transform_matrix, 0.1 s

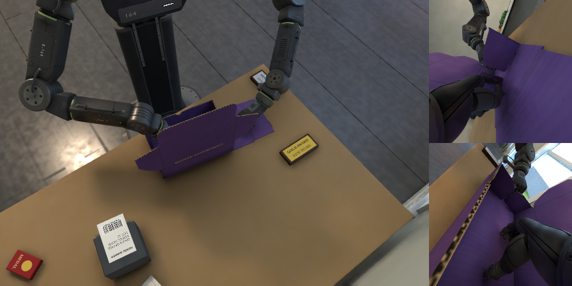R 447 -49 14, 21 -4 -98, 26 96 2, 69, tips 11 -2 105, 16 80 106, 3 79 105, -11 81 102, -23 81 90. L 465 181 5, 45 -25 -86, -1 96 -29, 0, tips 27 -66 80, 24 -91 102, 4 -34 53, -9 -31 49, -19 -32 45. Base. Camera 970 -151 1038, -43 19 -88, 38 92 1
right matrix: -0.942 0.262 0.210 0.447 0.260 0.965 -0.042 -0.049 -0.214 0.015 -0.977 0.014; gripper: 0.069; thumb: 0.011 -0.002 0.105; index: 0.016 0.080 0.106; middle: 0.003 0.079 0.105; ring: -0.011 0.081 0.102; little: -0.023 0.081 0.090
left matrix: -0.895 -0.010 0.447 0.465 -0.136 0.958 -0.252 0.181 -0.426 -0.286 -0.859 0.005; gripper: 0.000; thumb: 0.027 -0.066 0.080; index: 0.024 -0.091 0.102; middle: 0.004 -0.034 0.053; ring: -0.009 -0.031 0.049; little: -0.019 -0.032 0.045
base: 0.000 0.000 0.000

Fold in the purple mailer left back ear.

right matrix: -0.943 0.265 0.203 0.448 0.259 0.964 -0.056 -0.050 -0.211 0.000 -0.978 0.004; gripper: 0.054; thumb: 0.013 0.006 0.106; index: 0.017 0.077 0.106; little: -0.023 0.081 0.089
left matrix: -0.897 -0.040 0.439 0.472 -0.169 0.951 -0.260 0.144 -0.407 -0.308 -0.860 0.003; thumb: 0.028 -0.066 0.080; index: 0.024 -0.093 0.101; little: -0.018 -0.032 0.045
